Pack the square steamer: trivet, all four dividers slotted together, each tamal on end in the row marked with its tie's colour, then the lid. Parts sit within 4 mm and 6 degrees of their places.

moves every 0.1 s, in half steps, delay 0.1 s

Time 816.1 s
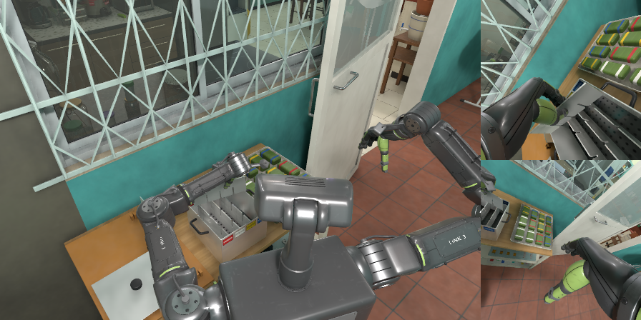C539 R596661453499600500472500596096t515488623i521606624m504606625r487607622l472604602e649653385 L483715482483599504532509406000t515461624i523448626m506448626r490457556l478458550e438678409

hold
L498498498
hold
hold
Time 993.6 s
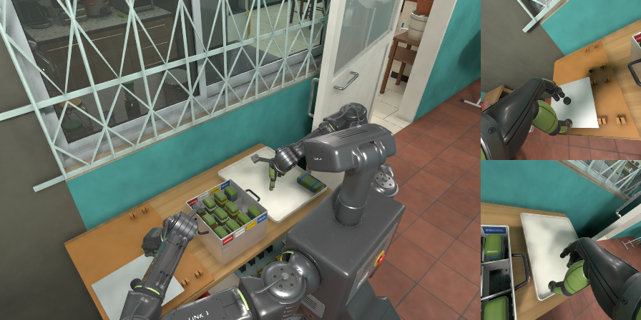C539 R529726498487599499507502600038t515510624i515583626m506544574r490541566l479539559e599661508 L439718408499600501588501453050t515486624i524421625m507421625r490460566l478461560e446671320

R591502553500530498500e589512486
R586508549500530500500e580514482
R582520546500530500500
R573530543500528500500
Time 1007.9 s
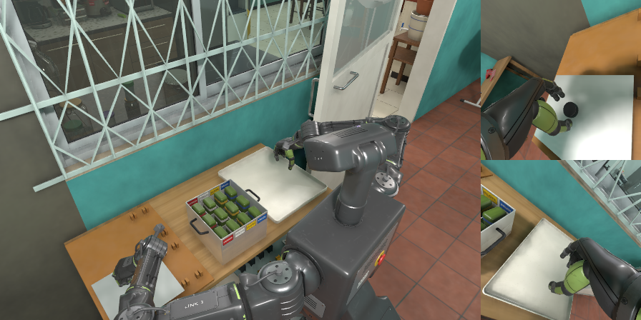C539 R540720518500600498437502577039t515510625i515583625m506544574r490540566l479539560e632668500 L409753408501600498599499488050t515486624i524421625m507421625r490460566l478461560e443682333

hold
hold
hold
L500506500502500500500
L502516502
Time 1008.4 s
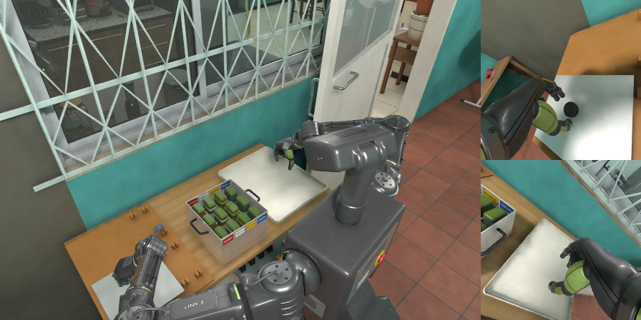C539 R539720517500600498437502577039t515510625i515583625m506544574r490540566l479539560e632668500 L409753408501600498599499488050t515486624i524421625m507421625r490460566l478461560e443682332

L502524502
L502528502502500500500
L502524500
L502516500
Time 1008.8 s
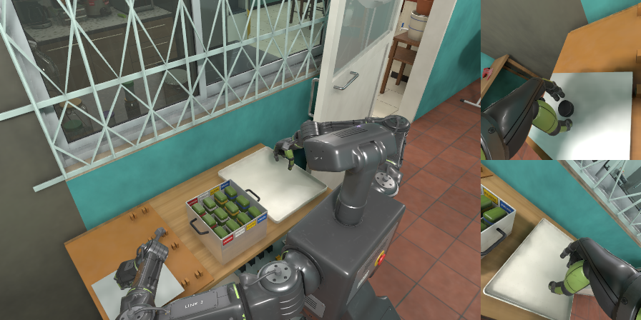C539 R539720517500600498437502577039t515510625i515583625m506544574r490540566l479539560e632668500 L409759409501600500599499488050t515486624i524421625m507421625r490460566l478461560e443685333

hold
L500500498
hold
Lt500494500i500505500m500505500
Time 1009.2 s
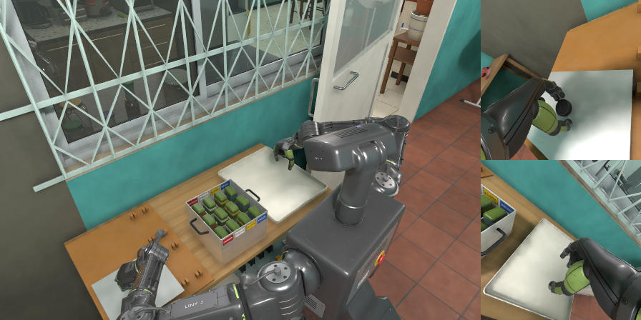C539 R539720517500600498437502577039t515510625i515583625m506544574r490540566l479539560e632668500 L409761409501600500599499488050t515486624i524421625m507421625r490460566l478461560e443686334

hold
L502498500i500505500m500505500
Lt500496500i500505500m500505500
Lt500497500i500505500m500505500
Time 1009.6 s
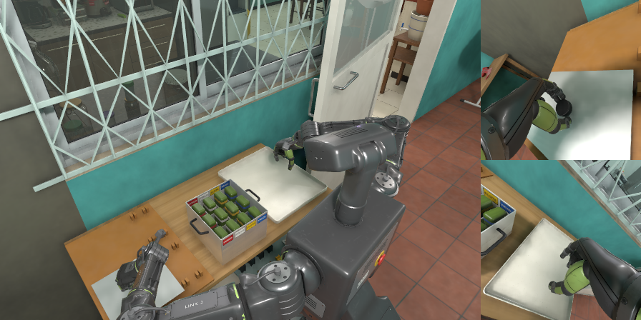C539 R539720517500600498437502577039t515510625i515583625m506544574r490540566l479539560e632668500 L409761409501600500599499488039t515480624i524426625m506426625r490460566l478461560e443686334

Lt500497500i500505500m500505500
Lt500497500i500502500m500505500
Lt500496500i499500500m500501500
Lt500495499i499503499m500503499r500500499l500500499
Lt501488497i499507498m500506497r500500497l501500497
Lt501483496i499510498m499509497
Lt501484496r500500497l501499497
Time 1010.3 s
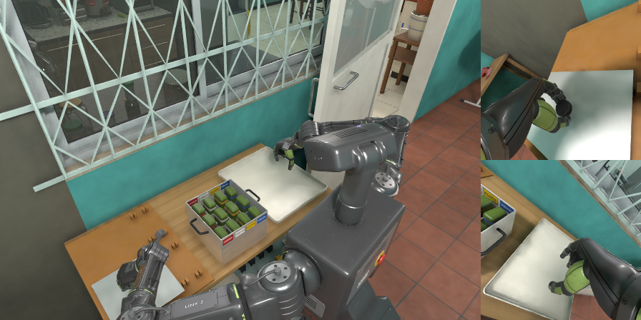C539 R539720517500600498437502577039t515510625i515583625m506544574r490540566l479539560e632668500 L409761409501600500599499488031t515477624i523431625m507431625r490460564l479461558e443686334

Lt501484496r500500497l501500497
Lm500508497r500500497l500500498
Lr500500497l500500498
hold
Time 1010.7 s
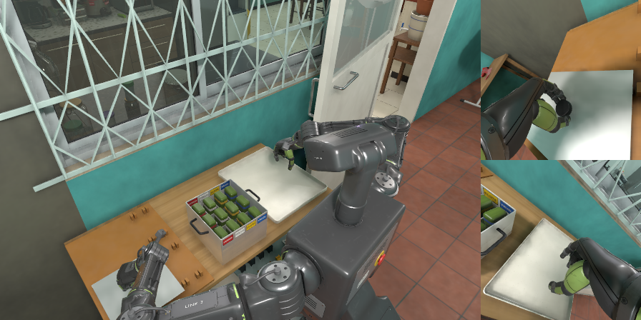C539 R539720517500600498437502577039t515510625i515583625m506544574r490540566l479539560e632668500 L409761409501600500599499488030t515476624i523431625m506432625r490460560l479461555e443686334

Lr500499497l500499498
L502494498
L502488498
L502472502r499499499l500499498
L505452507500502502500
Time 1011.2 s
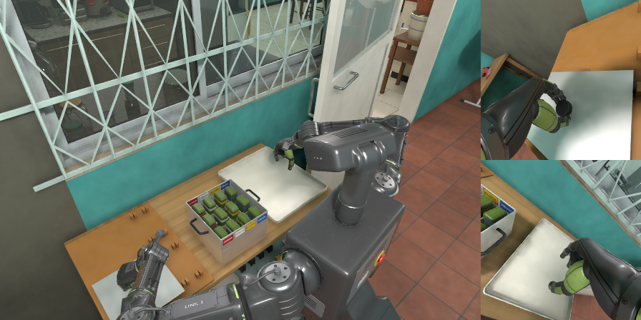C539 R539720517500600498437502577039t515510625i515583625m506544574r490540566l479539560e632668500 L409760408501600500599499488030t515476624i523431625m506432625r490459557l479460553e443685334

L512430512
L521416517500504500500r500499499e496466501
L526406522500508500500
L528400526500510500500
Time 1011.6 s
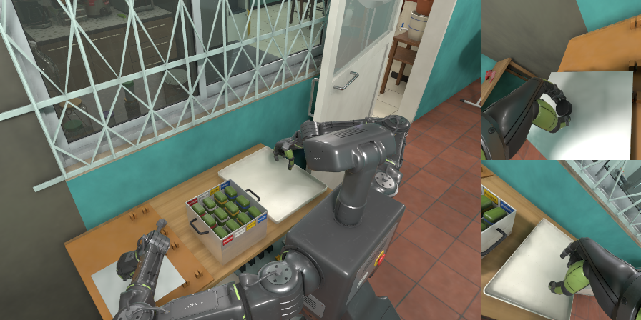C539 R539720517500600498437502577039t515510625i515583625m506544574r490540566l479539560e632668500 L412747411500600500599500486030t515476624i523431625m506432625r490458557l478459551e442681333

L531400528500510500500
L533404529500510500500
L535414531498514500500
L538432535498518502500e496474525
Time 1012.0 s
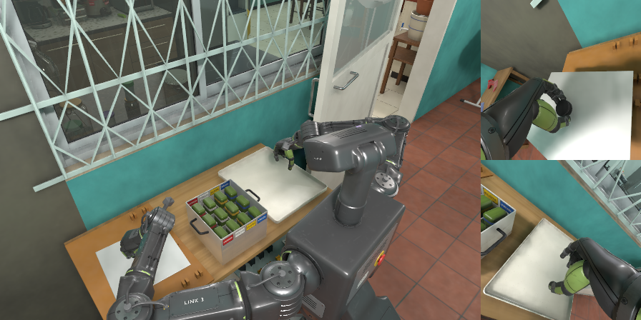C539 R539720517500600498437502577039t515510625i515583625m506544574r490540566l479539560e632668500 L418727417500600500598500479030t515476624i523431625m506432625r490458556l478459551e442674335

L542456536498524502500e497476521
L545476540498530502500
L549490541498534500500
L549492543500536502500
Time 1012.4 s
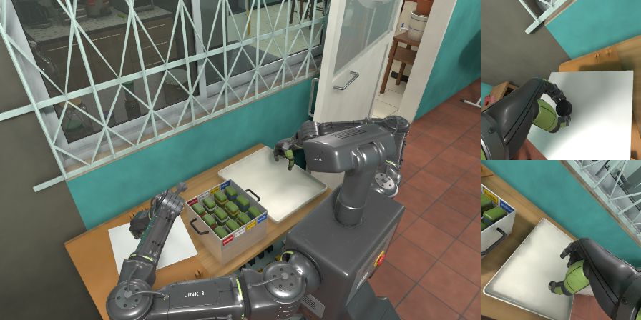C539 R539720517501600498437502577039t515510625i515583625m506544574r490540566l479539560e632669500 L426718425498600498592501462030t515476624i523431625m506432625r490458556l478459551e441670340

L547498541498538502500
L547498543498538502500
L549498543498536502500
L549498543498536502500
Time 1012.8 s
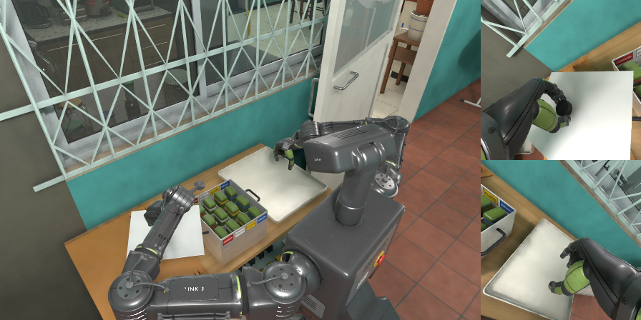C539 R539720517500600498437502577039t515510625i515583625m506544574r490540566l479539560e632669500 L436717435496600497578501438030t515476624i523431625m506432625r490458556l478459551e440670345

L549496541498536502500e498496529
L549496541498536502500e501490534
Re498496500 L549498541498536502500
L549498541498536500500
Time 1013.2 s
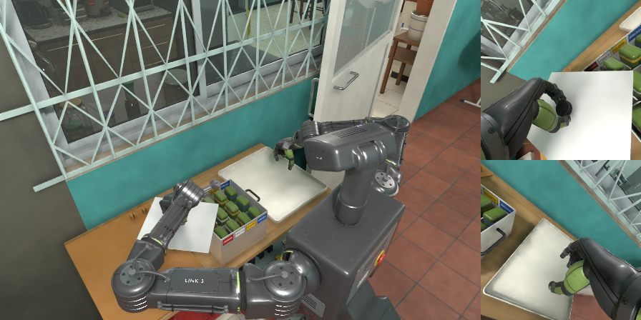C539 R539720517500600498437502577039t515510625i515583625m506544574r490540566l479539560e632668500 L447717445493600497558502419030t515476624i523431625m506432625r490458556l478459551e440669353

L547494543500536502500
L547500541498538502500
R500498498 L549496541498538502500
L549496541500536502500
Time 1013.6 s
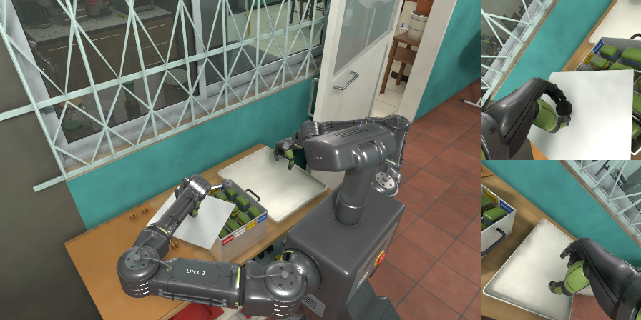C539 R539720517500600498437502577039t515510625i515583625m506544574r490540566l479539560e632668500 L457718454491600497534501406030t515476624i523431625m506432625r490458556l478459551e441669361

L549498541500536502500
L547496541498536500500t500484496m500507498r500499500
L544496538498534500500
L542496534500532502500
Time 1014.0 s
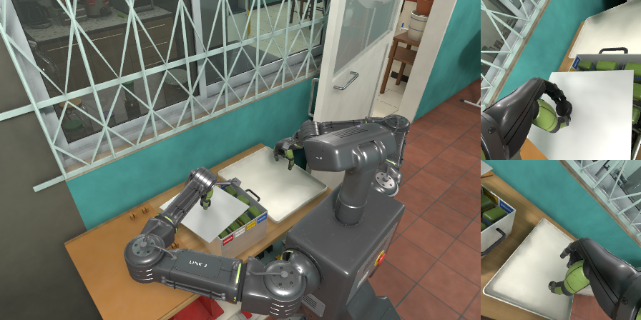C539 R539720517500600498437502577039t515510625i515583625m506544574r490540566l479539560e632668500 L467718464490599499506499400030t515476624i523431625m506432625r490458556l478459551e442670370

L534496527500526502500
L523494519500516500500
L511496508500508500500
hold
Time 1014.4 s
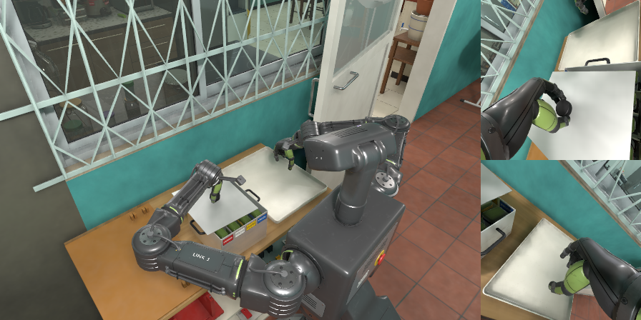C539 R540720518500600498437502577039t515510625i515583625m506544574r490540566l479539560e632668500 L474718471489599500487499401030t514476624i524431625m506431625r490457556l478459551e444670377

hold
hold
hold
hold
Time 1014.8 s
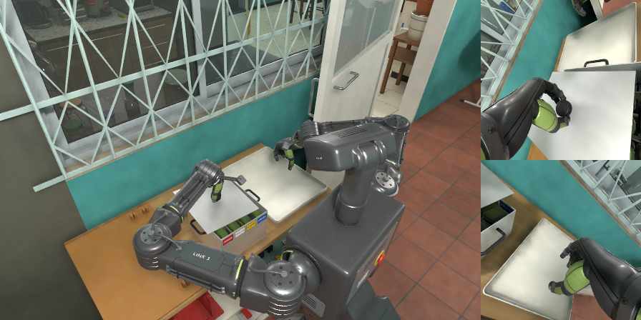C539 R539720517500600498437502577039t515510625i515583625m506544574r490540566l479539560e632668500 L475718471489599500486499401030t514476624i524431625m506431625r490457556l478459551e445670378

hold
L499496496
hold
hold
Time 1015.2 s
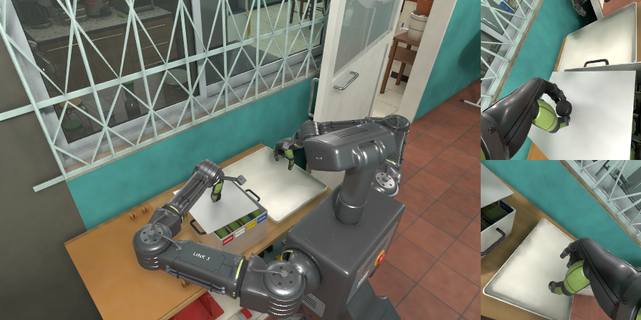C539 R539720518500600498437502577039t515510625i515583625m506544574r490540566l479539560e632668500 L475718471489599500486499401030t514476624i524431625m506431625r490457556l478459551e444670378

hold
L510496500502500502500
L521498503505500503500
L529502504505498503500e506492515
